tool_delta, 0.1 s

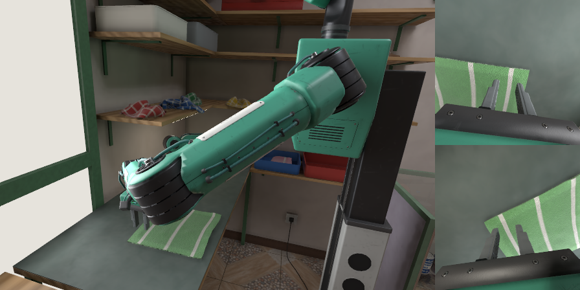R -169 502 971, 6 98 -18, 85 -14 -51, 31. L -236 507 718, 1 99 11, -96 -2 28, 31. Base. Camera 1387, 1 28 96, 100 -5 0

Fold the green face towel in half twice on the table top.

R493478510501504484500 L501523513507501500500 B500500500
